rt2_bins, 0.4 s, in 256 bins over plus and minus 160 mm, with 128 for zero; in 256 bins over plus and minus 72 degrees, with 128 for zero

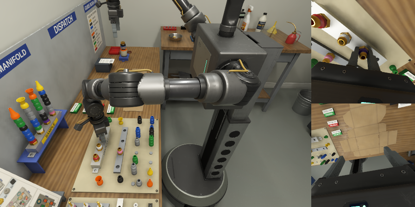R 555 -288 395, 0 0 -100, 0 -100 0, 110. L 604 190 46, -1 0 -100, 40 -92 0, 23. Base. Camera 379 734 726, -4 -76 -65, -100 4 2

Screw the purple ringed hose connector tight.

0 128 128 128 128 128 128 0 128 128 128 127 128 37 219 128 128 128
